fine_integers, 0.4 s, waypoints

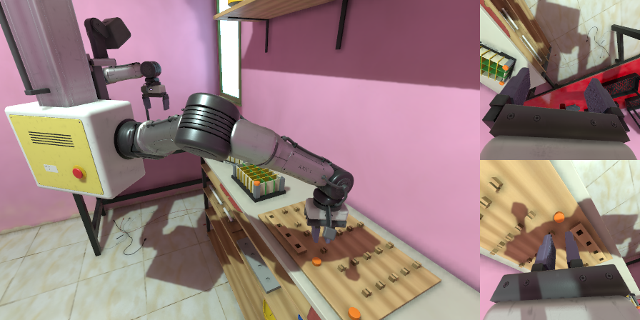R -27 -766 113, 0 1 -100, -17 99 1, 20. L 448 12 336, 0 0 -100, 0 100 0, 94. Base. Camera -543 -677 557, 88 23 -41, 25 -97 -1
-2671,-76649,11300,-2658,31280,108,2005,44781,1196,33583,-3,-31405,15,9400,0,0,0

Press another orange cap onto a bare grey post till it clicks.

-2919,-76765,6321,-2607,31308,65,4155,44856,1217,33612,-2,-31413,4,9400,2,4,1
